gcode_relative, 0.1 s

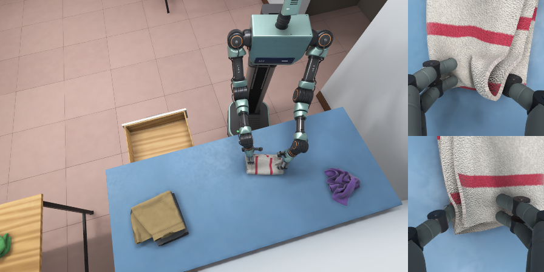R 616 -96 841, 15 27 -95, 99 -6 14, 47, tips 0 -32 145, 12 32 146, -12 32 146. L 648 84 843, 14 -26 -96, -99 -2 -13, 42, tips 0 29 145, 12 -30 146, -12 -30 146. Base. Camera 1107 -347 2301, -40 -5 -91, -4 100 -4

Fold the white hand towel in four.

T1 G91 G1 X-4.1 Y1.5 Z0.5 A0.0 B0.0 C0.0 S37.1
T2 G91 G1 X-6.3 Y1.1 Z0.9 A0.0 B0.0 C0.0 S20.4
T2 M100 (thumb) 0.0 10.4 3.0
T2 M100 (index) 0.0 -7.7 1.5
T2 M100 (middle) 0.0 -7.4 1.9
